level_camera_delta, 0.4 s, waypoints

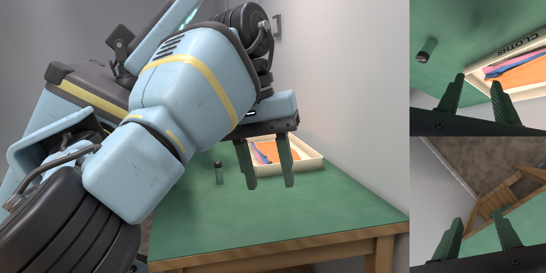R 75 192 407, 15 99 -6, -91 16 38, 45. L 51 248 920, 34 87 -34, 72 -1 70, 40. Base. Camera 1178, -3 27 96, 99 11 0

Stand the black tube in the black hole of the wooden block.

R500500500 L445527402500534500500 B500500500
